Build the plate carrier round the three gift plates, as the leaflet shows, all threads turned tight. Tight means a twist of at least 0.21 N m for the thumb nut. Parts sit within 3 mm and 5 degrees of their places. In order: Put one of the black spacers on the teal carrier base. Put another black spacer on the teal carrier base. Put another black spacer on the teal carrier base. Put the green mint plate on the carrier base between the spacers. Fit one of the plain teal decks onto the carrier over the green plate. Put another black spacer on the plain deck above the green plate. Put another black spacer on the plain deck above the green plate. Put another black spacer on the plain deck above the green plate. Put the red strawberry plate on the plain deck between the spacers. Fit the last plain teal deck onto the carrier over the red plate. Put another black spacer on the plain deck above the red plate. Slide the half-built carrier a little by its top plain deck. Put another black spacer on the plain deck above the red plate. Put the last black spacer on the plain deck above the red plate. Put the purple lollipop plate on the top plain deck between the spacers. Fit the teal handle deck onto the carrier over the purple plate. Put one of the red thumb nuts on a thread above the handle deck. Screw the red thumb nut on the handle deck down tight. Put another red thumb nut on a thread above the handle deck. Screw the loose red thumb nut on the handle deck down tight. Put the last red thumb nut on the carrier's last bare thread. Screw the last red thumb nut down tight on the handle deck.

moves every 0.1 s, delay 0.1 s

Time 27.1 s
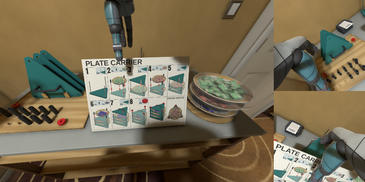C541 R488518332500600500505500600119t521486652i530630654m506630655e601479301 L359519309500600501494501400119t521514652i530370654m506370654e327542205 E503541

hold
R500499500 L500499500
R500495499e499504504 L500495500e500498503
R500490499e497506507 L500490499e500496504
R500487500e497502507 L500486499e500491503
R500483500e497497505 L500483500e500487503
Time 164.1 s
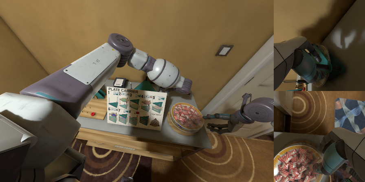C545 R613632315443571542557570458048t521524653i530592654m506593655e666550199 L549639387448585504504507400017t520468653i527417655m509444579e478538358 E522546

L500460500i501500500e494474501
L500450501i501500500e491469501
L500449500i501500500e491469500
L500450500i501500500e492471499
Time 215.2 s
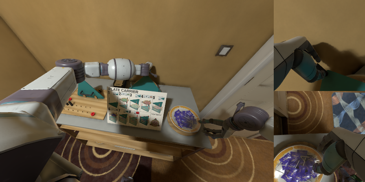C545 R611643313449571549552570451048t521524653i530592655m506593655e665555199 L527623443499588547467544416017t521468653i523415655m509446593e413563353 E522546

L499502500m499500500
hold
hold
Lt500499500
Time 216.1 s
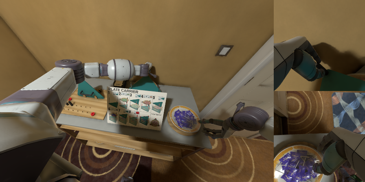C545 R611643313449571549552570451048t521524653i530592655m506593655e665555199 L526624444499588547467544417011t521464653i523419655m508446592e412563353 E522546

Lt500501500i501504500
Li500504500
Li500504500
Li500504500
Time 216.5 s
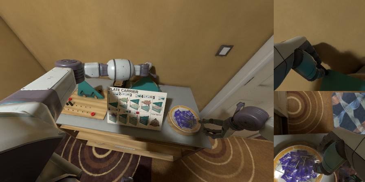C545 R611643313449571549552570451048t521524653i530592655m506593655e665555199 L526623444499588547467544417009t521464653i524424655m508446593e412563353 E522546

Li500505500
Li500503500
Lt501490498i501507498m501500499
Lt501483496i502513495m501501496
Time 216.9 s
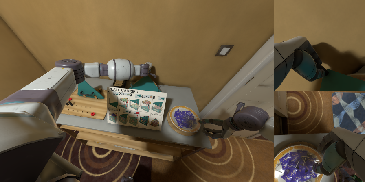C545 R611643313449571549552570451048t521524653i530592655m506593655e665555199 L526623444499588547467544417008t521465654i524427655m508446593e412563353 E522546

hold
Lt502483495i503514495m500500496
Lm500500496
Li503515495m500500496
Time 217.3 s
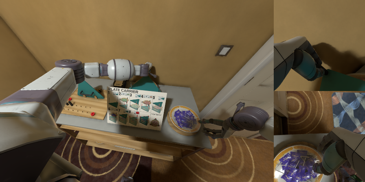C545 R611643313449571549552570451048t521524653i530592655m506593655e665555199 L526624443499588547467544417004t521461653i525428655m509446588e412563353 E522546

Lt503482495i502517494m500500496
L500500499t503481494i502519493m500500496
L499500498t503480494m500500496
L499500497m500500497
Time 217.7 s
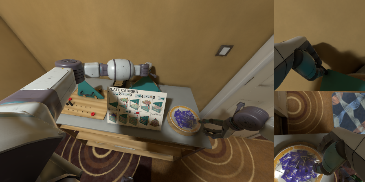C545 R611643313449571549552570451048t521524653i530592655m506593655e665555199 L526623443499588547467544417003t521461653i525428655m509446583e412563353 E522546

L498500495t504480494i503520492m500499497
L498500493i503521492
L497500492m500498498
L497500492
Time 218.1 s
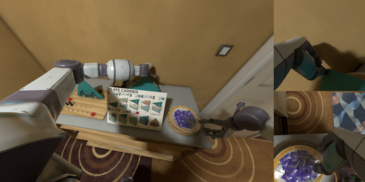C546 R611643313449571548552570451048t521524653i530592655m506593655e665555199 L526623442499588547467544417002t521458652i524426655m509445579e411563352 E522546

L497500491t504485495
L497501491
L497500491t503490497i504525490
L496499494t500490497i502514494
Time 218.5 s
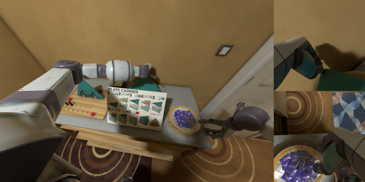C545 R611643313449571548552570451048t521524653i530592655m506593655e665555199 L525624439499588547467544417000t523450650i525435653m509444578e410564352 E522546

L497500495
L499501496t498506503i499495503m500502515
Lt499503503i499498502
Li500500501
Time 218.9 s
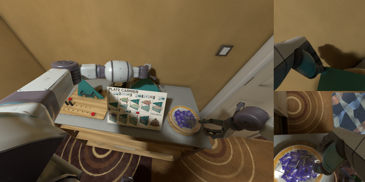C545 R611643313449571549552570451048t521524653i530592655m506593655e665555199 L524623437499588547467545417000t522452652i525433654m509446587e408564351 E522546

Lt500497501i500502501
Lt500501500i500498501
L500500499501502501500t500504500i499493500
L500500499501504503500t500508500i499489500
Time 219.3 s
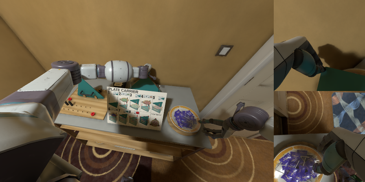C545 R611643313449571549552570451048t521524653i530592655m506593655e665555199 L525623437499588547467545417000t521453653i525433655m509446593e408564351 E522546

L500501498502507505500t500510500i498486500
L500500497503510507500t500511500i498483500
L500500497503512508500t500511500i498483499
L500500496503513508500t500512500
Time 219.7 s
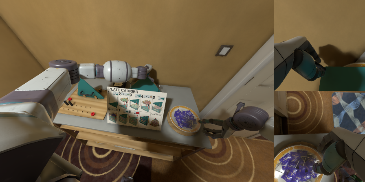C545 R611643313449571549552570451048t521524653i530592655m506593655e665555199 L525623436497586551453544423013t521465653i523416655m509446593e406562351 E522546

L500502496503512507500t500512500i499492500
L501501496503512507500t500512500i499493501e494489500
L501501498503513508500t500510500i499492501
L500500500503513508500i500494500
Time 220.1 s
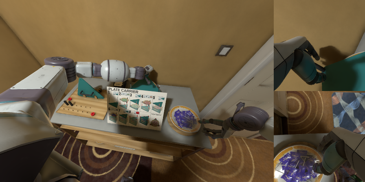C545 R611643313449571549552570451048t521524653i530592655m506593655e665555199 L525624434497583556435541436034t521479653i521404655m509446593e404559351 E522546

L498502501502512508500
L498502502503512508500
L499502503503512508500
L499502502503512508500
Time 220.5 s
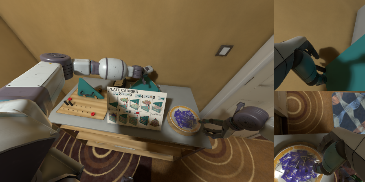C545 R611643313449571549552570451048t521524653i530592655m506593655e665555199 L524624435497579561419534452040t521484653i522400655m509446593e402554351 E522546

L499501503503512508500
L499502503502512508500
L499502502502512508500e502481503
L498501502503513508500
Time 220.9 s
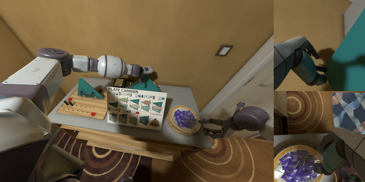C545 R611643313449571549552570451048t521524653i530592655m506593655e665555199 L524625437499576565408525469040t521484653i522400655m509446593e402549352 E522546

L498502502503513508500
L499502502502512508500
L499503503502512508500
L499505503503512508500
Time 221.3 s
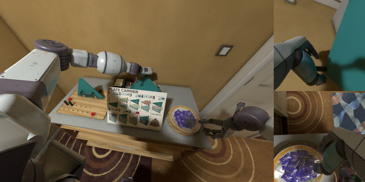C545 R611643313449571549552570451048t521524653i530592655m506593655e665555199 L524626437503573568402514488040t521484653i522400655m509446593e403541353 E522546

L499508502503511508500
L499508502502511507500
L499506502501509506500
L499505501501506505500
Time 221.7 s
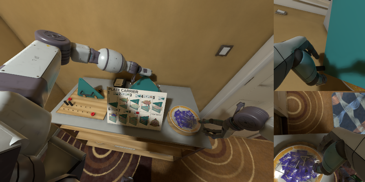C545 R611643313449571549552570451048t521524653i530592655m506593655e665555199 L523629439507570571400504506040t521484653i522400655m509446593e408534355 E522546

L500504501
L500502500500501501500
hold
L500499500
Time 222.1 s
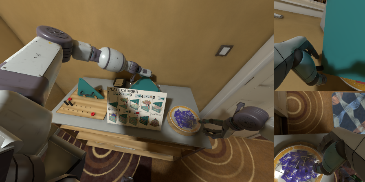C545 R611643313449571548552570451048t521524653i530592655m506593655e665555199 L523630439507570571401500510040t521484653i522400655m509446593e411531355 E522546

hold
hold
hold
L500501500500499500500
L500502500
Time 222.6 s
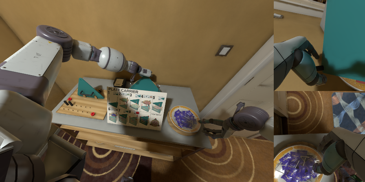C545 R611643313449571549552570451048t521524653i530592655m506593655e665555199 L523630439507570571401500510040t521484653i522400655m509446593e411530356 E522546

L500503500499498500500
L501502501499497500500
L501503501499496500500
L501505500499495500500
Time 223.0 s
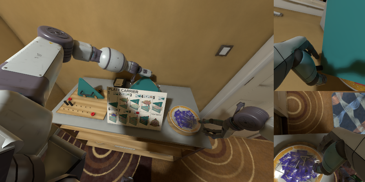C545 R611643313449571549552570451048t521524653i530592655m506593655e665555199 L523631439505570571400500507040t521484653i522400655m509446593e411531356 E522546

L500505500499495500500
L500504500499495500500
L500504500
L500505500499498500500
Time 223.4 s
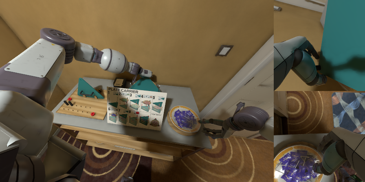C545 R611643313449571549552570451048t521524653i530592655m506593655e665555199 L523633439500572570400500499040t521484653i522400655m509446593e412533356 E522546

L500505500
L500505499e501503500
L500504498t501500500e500502500
L500501496e498502499
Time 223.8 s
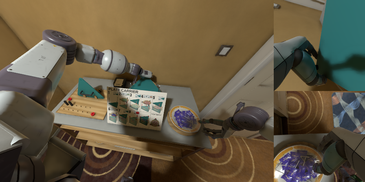C545 R611643313449571549552570451048t521524653i530592655m506593655e665555199 L523635439498572569400500498041t521484653i522400655m509446593e413534356 E522546

L500501494e496502499
L501499494e496501499
L500501493e497502499
L501499493t504497500e497501499
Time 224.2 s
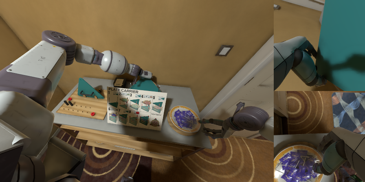C545 R611643313449571548552570451048t521524653i530592655m506593655e665555199 L523636437499572569400500498043t519486653i522400655m509446593e412535356 E522546

L501500493t504499500e497501499
L501501492t503495500i500504500m500500499e497502499
L502500492t504490500i501509500m500500496e497502499
L502500491t505483499i502515499m500501496e497502499
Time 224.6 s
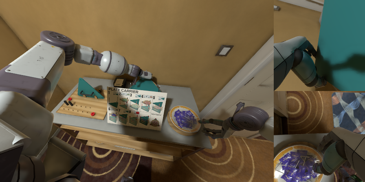C546 R611643313449571548552570451048t521524653i530592655m506593655e665555199 L523635435499572569400500498047t518489653i521398655m509446593e411535355 E522546

L502500490t505478498i502520498m500500496e496503499
L502500488t507479499i503519498m500500496e496502499
L501500488t507481499i502518498m500500496e496502499
L501499487t508484500i502516499m500500496e496502499
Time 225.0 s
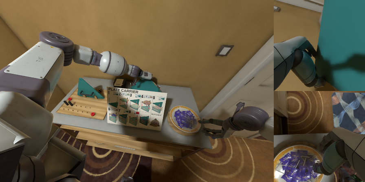C546 R611644313449571548552570451048t521524653i530592655m506593655e665555198 L523636434499572569400500498044t516487653i521399655m509446588e410535355 E522546

L501500488t508486500i502514499m500500496e496502499
L501500488i502513499m500500496e496502499
L501500489t508486500m500500496e496502498
L501500489m500499497e497502498
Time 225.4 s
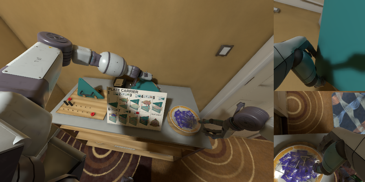C546 R611643312449571548552570451048t521524653i530592655m506593655e665555198 L523635431499572569400500498044t516487653i521399655m509446582e408535354 E522546

L501500490i502514499e497502499
L501500491e497502499
L501501491t509485500i502515499m500499499e498502499
Le498502499
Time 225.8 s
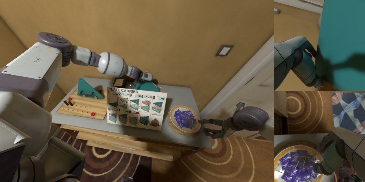C546 R611644313449571548552570451048t521524653i530592655m506593655e665555199 L522635429499572569400500498045t516487653i520398655m509445580e408536354 E522546

Lt509485499
hold
Lt509484499
L501500493
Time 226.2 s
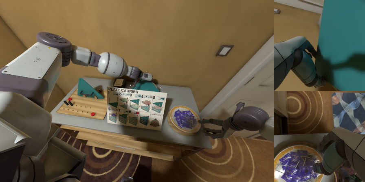C546 R611643313449571548552570451048t521524653i530592655m506593655e665555199 L523635429499572569400500498045t516487653i520398655m509444579e407536354 E522546

L501500492t509486500
L501500491
L501500491t509487500i501513499
L501500490
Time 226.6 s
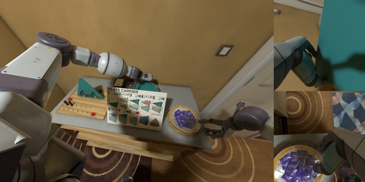C546 R611643313449571548552570451048t521524653i530592655m506593655e665555199 L523635428499572569400500498045t517487653i521398655m509444579e407536354 E522546

L501500490t509486500
L501500490i502514499
L501501489
L500501489t510485500i502515499
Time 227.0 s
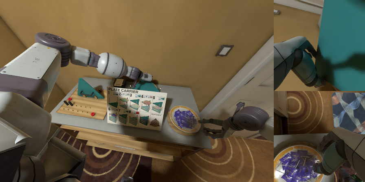C546 R611643313449571548552570451048t521524653i530592655m506593655e665555198 L523635427499572569400500498045t517487653i520398655m509444579e406536354 E522546

L500500492t509485499
hold
hold
hold
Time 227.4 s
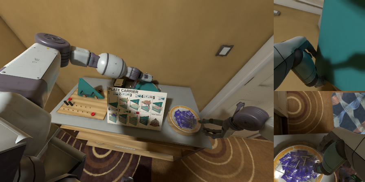C546 R611643313449571548552570451048t521524653i530592655m506593655e665555199 L522635426499572569400500498045t517487653i521398655m509444579e406536354 E522546

hold
L501500497t509487500i502514499
L501500501i501513499
L501497505
L502493507t506487500
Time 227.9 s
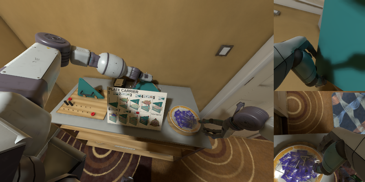C545 R611643313449571549552570451048t521524653i530592655m506593655e665555199 L523635427499572569400500498044t520487653i521400654m509444579e406536354 E522546

L502484503t503490500i501509500
L501476499t501495500i500504500
L500475497t500495500i500504500e498479498
L499483498t498505500i500493500m500501510e500484499
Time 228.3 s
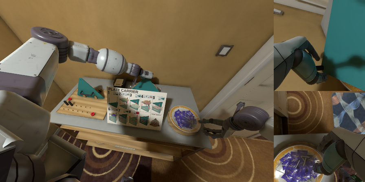C546 R611643313449571549552570451048t521524653i530592655m506593655e665555199 L523627428499572569400500498032t524478653i522408654m509444579e406531354 E522546

L500492499t498506500i500492500e500492500
Le500498500
Lm499500506
hold
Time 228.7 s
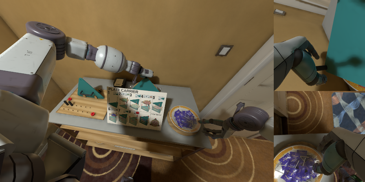C545 R611643313449571549552570451048t521524653i530592655m506593655e665555199 L523624428499572569400500498040t521483653i522400654m509445589e406527354 E522546

Lt500501500
Lm500500501
hold
hold
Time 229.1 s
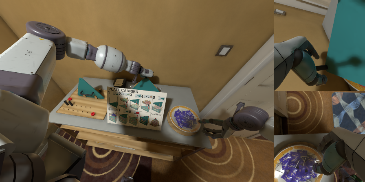C545 R611643313449571549552570451048t521524653i530592655m506593655e665555199 L523624428499572569400500498041t522484653i522400654m508446593e406527354 E522546

L500494500t500497500i500502500
L499486500t500494500i500506500
L497473498t500491500i500509500
L492466494499499500500t500489500i501511500e488477492
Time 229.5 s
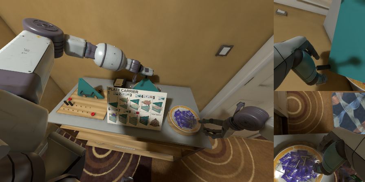C546 R611643313449571549552570451048t521524653i530592655m506593655e665555199 L523620428499572569400500498035t522480653i522404654m508446593e406524353 E522546

L480467486499496500500t500490500i501511500e472485486
L467476478499494500500t500495500i501506500e459498481
L459483475498494499500t500495499i500506499m500500499e451507476
L457485475498494499500t500501500i499500500m500500501e452505473
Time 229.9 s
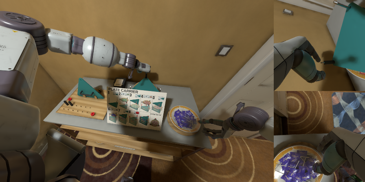C545 R611643313449571548552570451048t521524653i530592655m506593655e665555199 L512607421495573568400501492020t522470653i523414655m508446593e394519347 E522546

L458487474498493499500t500498500i500503500m500500501
L459488473498493500500t500497500i500503500m500500501e456511470
L459488473498493500500t501485497i502514497m500500497
L457489474498493500500t500498500i500501500m500499500
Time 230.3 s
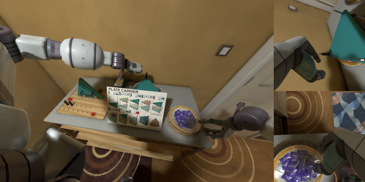C545 R611643313449571549552570451048t521524653i530592655m506593655e665555199 L493601409490575565402502482015t522467653i523418654m508446593e374522335 E522546

L456489475499493500500t500495499i500504499m500500499
L455492476499493500500t499506502i499494502m500500502
L454496477498493499500m500500501
L454498478498493499500
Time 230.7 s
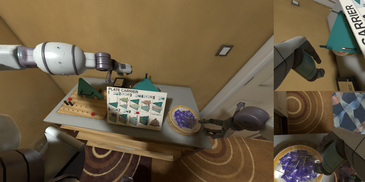C545 R611643313449571549552570451048t521524653i530592655m506593655e665555199 L474597398484576563404503473010t522464653i523420654m508446592e357528319 E522546

L453501480498492500500t500501500
L452504482498492500500i500499500
L452507483498493500500
L452510484498493500500
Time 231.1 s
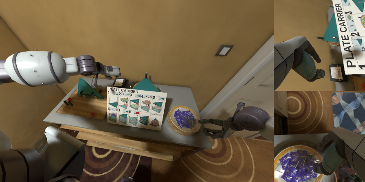C545 R611643313449571549552570451048t521524653i530592655m506593655e665555199 L453598389479578559407503462014t521466653i523418655m508446593e342536298 E522546

L452513487498493499500e481521450
L452515489498493499500e484522452
L453518490498493500500e488520455
L454519492498493500500e491517458
